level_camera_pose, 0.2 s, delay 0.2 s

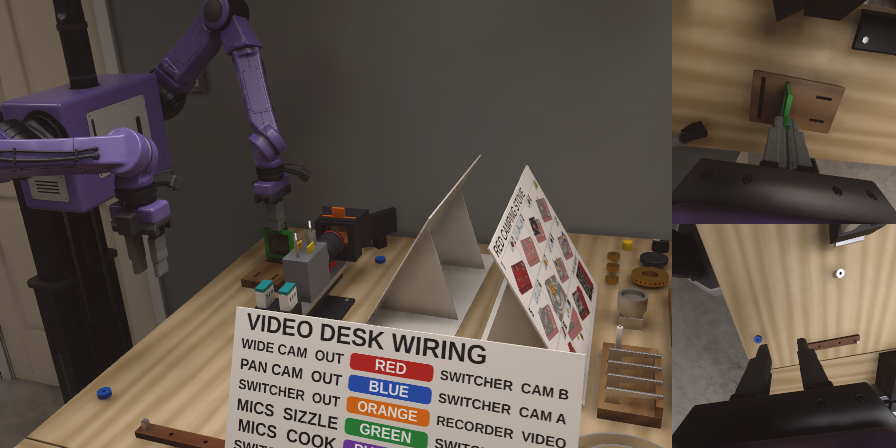R -371 504 1112, 0 100 -1, 92 0 -39, 36. L -195 628 1583, 1 100 0, -43 0 -90, 5. Base. Camera 755, -3 37 93, 100 8 0
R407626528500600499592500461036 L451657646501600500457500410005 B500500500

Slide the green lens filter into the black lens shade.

L451631646500600500457500410000
